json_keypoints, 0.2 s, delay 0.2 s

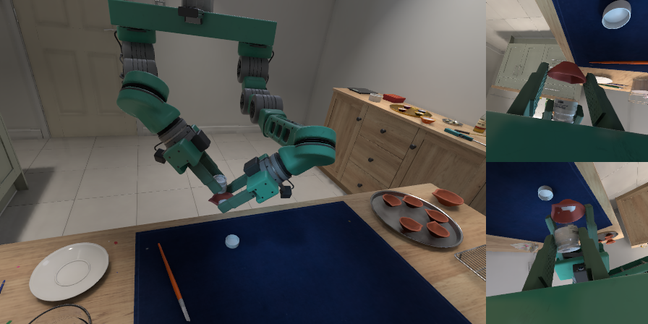R 648 143 137, 7 67 -74, -99 11 0, 34. L 641 154 92, -7 -72 -69, 99 -10 1, 55. Base. Camera 1109 142 464, -87 8 -49, 3 99 12
{"right": {"points": [639.0, 63.4, 225.8, 674.8, 140.4, 136.7, 621.1, 146.3, 136.6]}, "left": {"points": [649.7, 240.3, 175.0, 678.6, 150.5, 91.9, 604.1, 158.2, 91.4]}, "base": [0.0, 0.0, 0.000]}

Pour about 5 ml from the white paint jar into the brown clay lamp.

{"right": {"points": [639.3, 66.4, 228.6, 672.8, 140.8, 137.4, 625.0, 145.7, 136.4]}, "left": {"points": [649.7, 240.4, 175.1, 676.2, 150.8, 92.0, 606.6, 158.1, 91.5]}}
